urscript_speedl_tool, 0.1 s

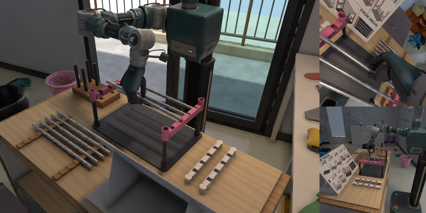R -62 564 849, 21 93 32, -56 38 -74, 9, tips 15 36 125, 24 60 125, 7 59 125, -10 41 60, -21 40 55. Base. Camera 1536, 1 58 82, 100 -2 0

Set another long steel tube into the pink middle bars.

speedl(in_tool([0.008, 0.005, 0.022, 0.01, -0.04, 0.06]), a=5)
rq_move(255)
set_thumb([0.000, 0.000, 0.000])
set_index([0.000, 0.000, 0.000])
set_middle([0.000, 0.000, 0.000])
set_ring([0.000, 0.000, 0.000])
set_little([0.000, 0.000, 0.000])
set_base([0.000, 0.000, 0.00])
